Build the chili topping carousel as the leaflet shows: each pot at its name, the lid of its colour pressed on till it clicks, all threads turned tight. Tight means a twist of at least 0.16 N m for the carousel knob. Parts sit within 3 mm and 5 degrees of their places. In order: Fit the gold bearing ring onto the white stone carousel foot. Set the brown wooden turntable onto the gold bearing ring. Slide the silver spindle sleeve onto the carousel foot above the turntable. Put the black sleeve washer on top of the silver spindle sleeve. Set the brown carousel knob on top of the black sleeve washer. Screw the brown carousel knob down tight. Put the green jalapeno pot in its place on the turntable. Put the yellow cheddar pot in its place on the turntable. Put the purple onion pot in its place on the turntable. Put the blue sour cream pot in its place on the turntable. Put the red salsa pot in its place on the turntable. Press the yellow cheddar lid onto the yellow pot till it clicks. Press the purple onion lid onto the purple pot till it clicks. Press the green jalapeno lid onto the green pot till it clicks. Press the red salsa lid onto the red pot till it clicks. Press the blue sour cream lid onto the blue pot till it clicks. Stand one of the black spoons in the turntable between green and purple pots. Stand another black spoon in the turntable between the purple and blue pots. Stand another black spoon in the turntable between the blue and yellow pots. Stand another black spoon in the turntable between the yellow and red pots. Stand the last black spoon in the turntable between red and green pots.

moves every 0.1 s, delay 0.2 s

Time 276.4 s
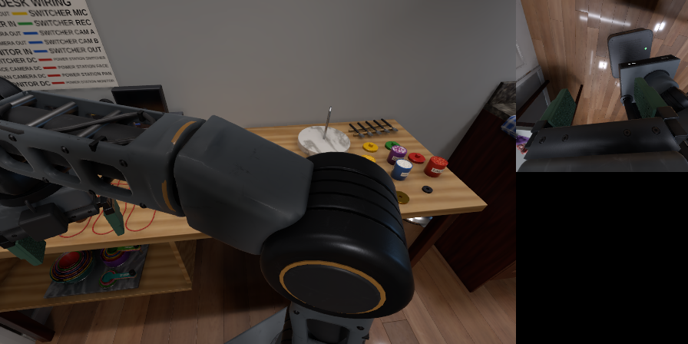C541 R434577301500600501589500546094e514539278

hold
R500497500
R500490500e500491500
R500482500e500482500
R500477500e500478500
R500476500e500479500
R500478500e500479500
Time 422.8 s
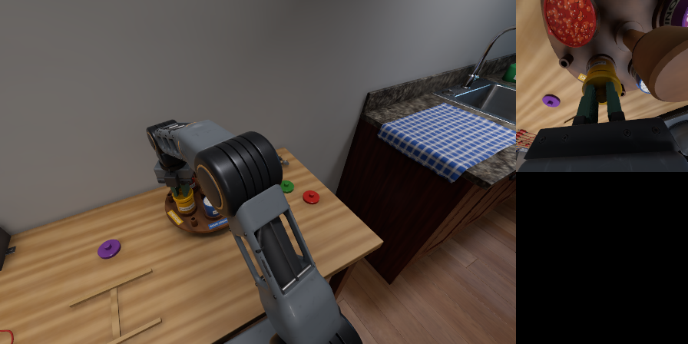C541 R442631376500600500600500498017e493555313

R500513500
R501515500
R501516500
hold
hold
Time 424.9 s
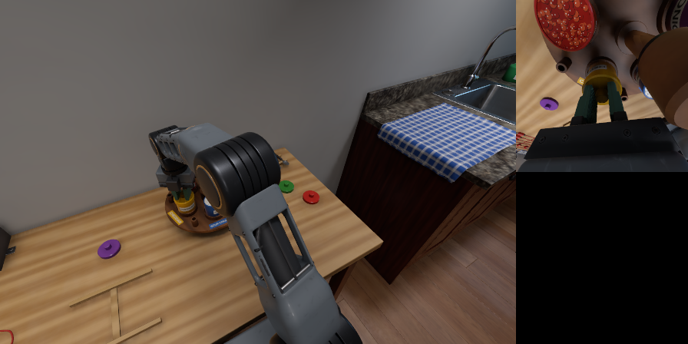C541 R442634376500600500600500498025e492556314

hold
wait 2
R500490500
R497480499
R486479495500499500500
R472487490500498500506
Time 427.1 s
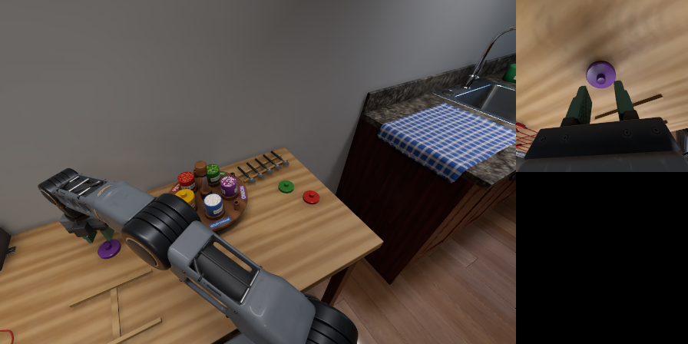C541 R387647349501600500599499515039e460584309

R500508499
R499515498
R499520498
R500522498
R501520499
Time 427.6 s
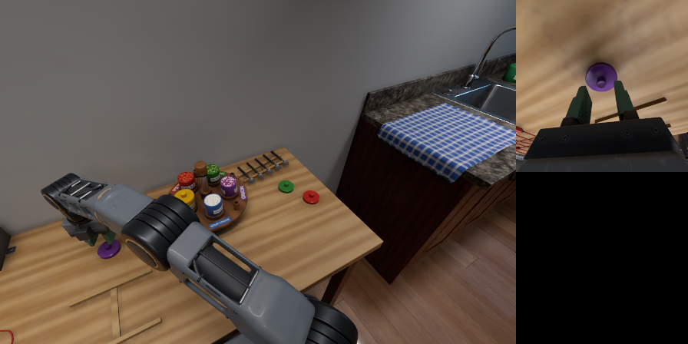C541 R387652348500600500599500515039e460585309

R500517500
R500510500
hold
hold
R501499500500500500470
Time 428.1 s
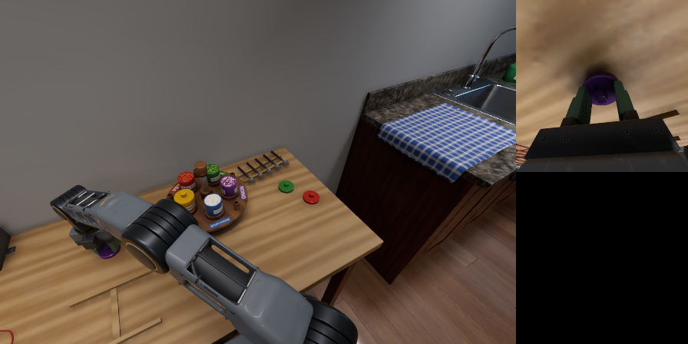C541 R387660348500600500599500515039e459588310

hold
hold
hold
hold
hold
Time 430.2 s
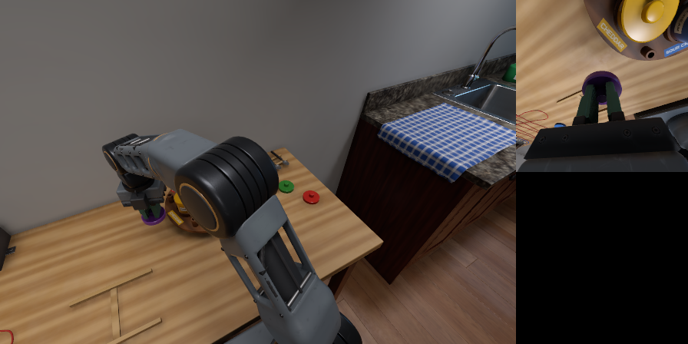C541 R431625354500600499599500516016e492550302

R555489527
R552493533
R547497540
R540500545
R530503550501500500500
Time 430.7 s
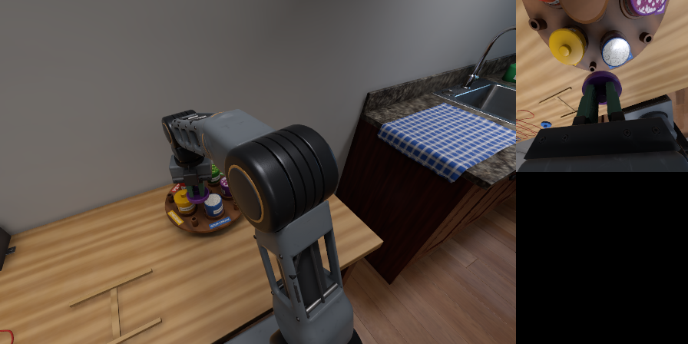C541 R461617366500600499599500516016e506544300

R520506550
R511506540
R504505528
R501503514
R500501505501501500500
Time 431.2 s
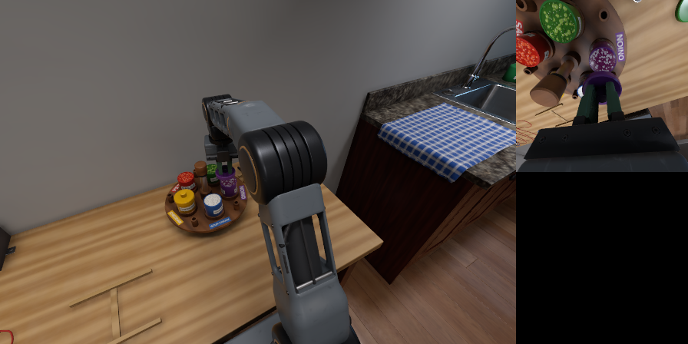C541 R475619390500600499599500516016e507551314

R500500501
hold
R500502500
R500510500
R500519500
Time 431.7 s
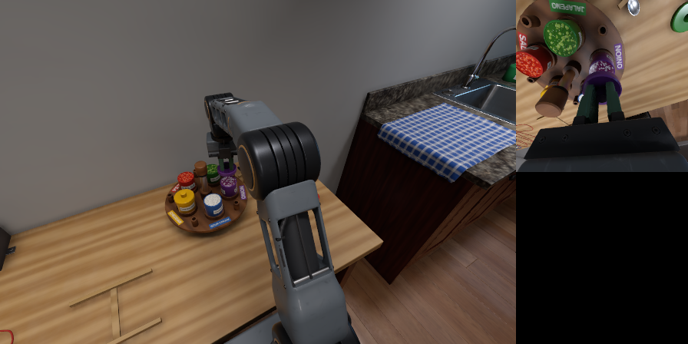C541 R475619394500600500599500515016e506553317

R500521500
R501519499
R501516499
R500515500
R500514500
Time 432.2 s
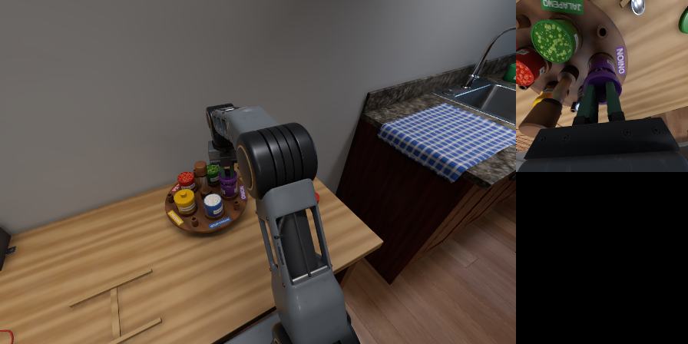C541 R475628393500600500599500515016e506554319

R500513500
R500513500
R500514500
R500515499
hold
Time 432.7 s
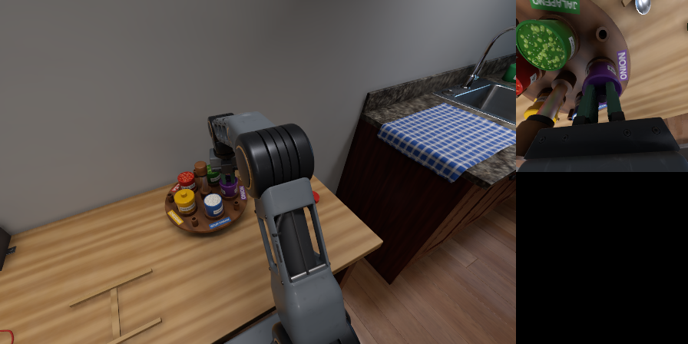C541 R475634394500600501599500515016e505555321

hold
R500507499
R500500499
R500494499
R500490499
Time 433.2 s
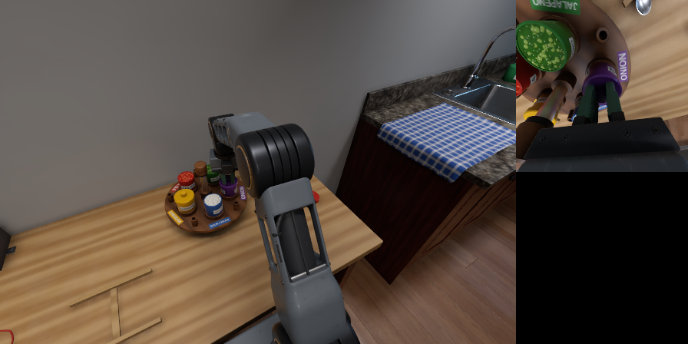C541 R475634394499600501599501515016e505555320

R501491500
hold
hold
hold
R500503500
R500506500
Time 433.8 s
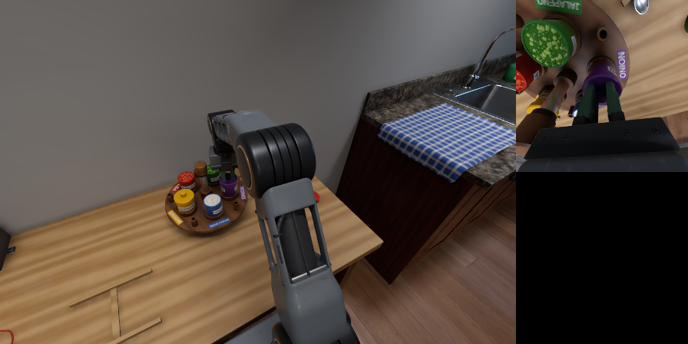C541 R475631393500600500599500515016e505554320

R500507500
R500505499500500500516
hold
R500501500
hold
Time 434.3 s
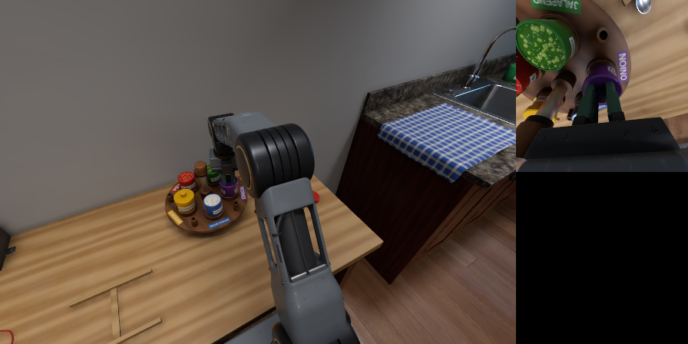C541 R475634393500600500599500515016e505555320

hold
hold
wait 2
R500491500
R502482501500500500506
R512479505
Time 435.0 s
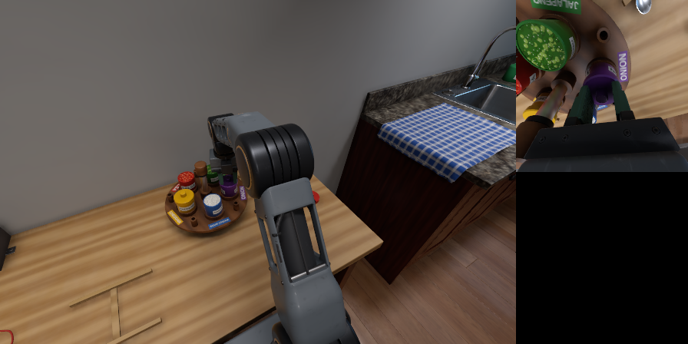C541 R475634394500600500599500515032e505555320

R524484510
R538495516
R547507519
R551517521
R552523521
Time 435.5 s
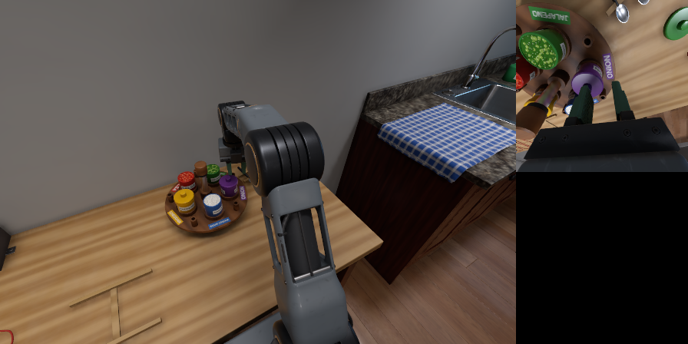C541 R485626398500600500599500515032e509554320

R551526521
R550527520
R547527519
R542525517
R532519513
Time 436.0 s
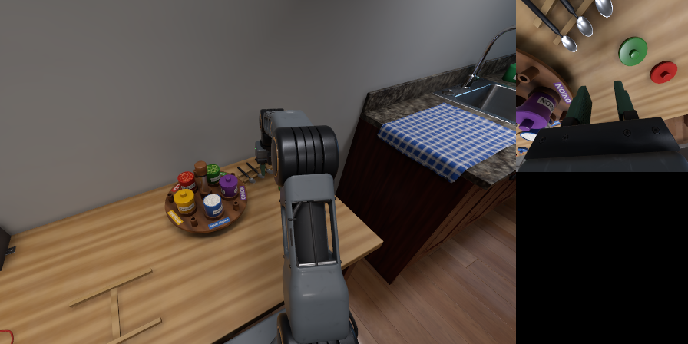C541 R512638409500600500599500515038e519560330

R521513509
R510507504
hold
hold
hold
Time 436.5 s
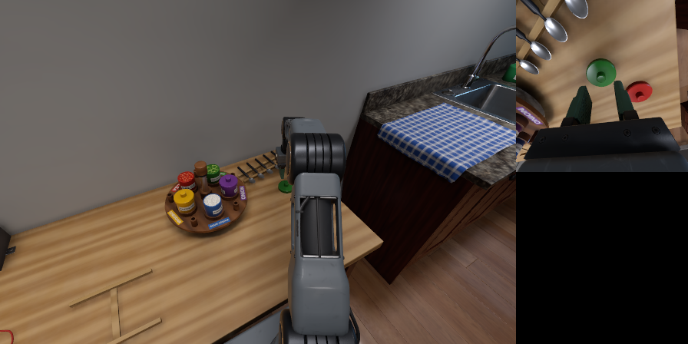C541 R527647415500600500599500515038e525567336

hold
hold
R499508500
R499516500
R499521499
R499522499
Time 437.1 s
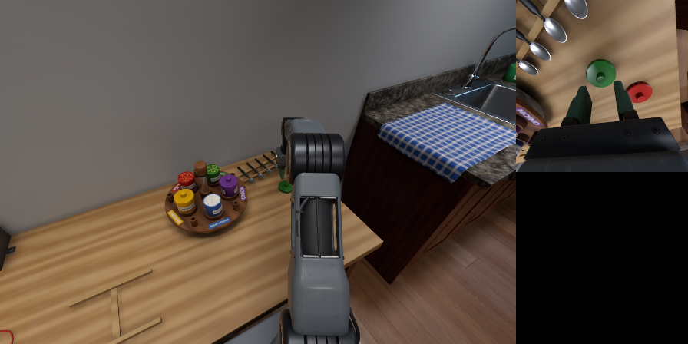C541 R527648415500600500599500515038e525568337

R499520500
R500516500
R500509500
hold
R500500500
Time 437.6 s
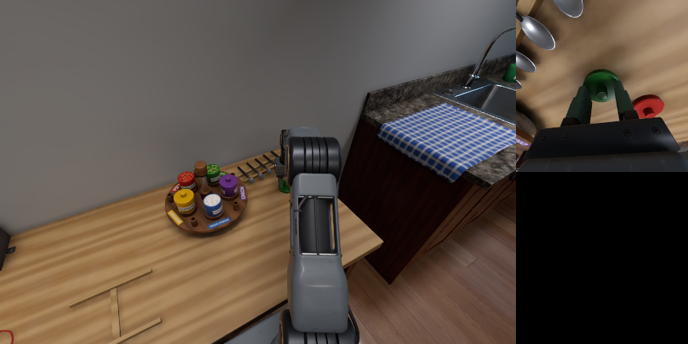C541 R527659415500600500599500515038e525571339

R500500500500500500470
hold
hold
hold
hold
hold
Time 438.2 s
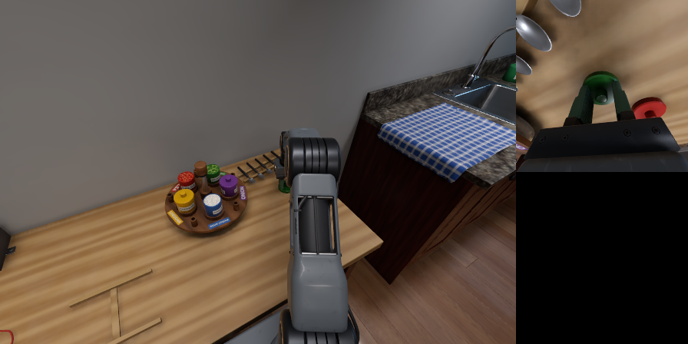C541 R527660415500600500599500515029e525572340

hold
hold
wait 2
R500489500
R498478500500498500500
R486470501500492500500
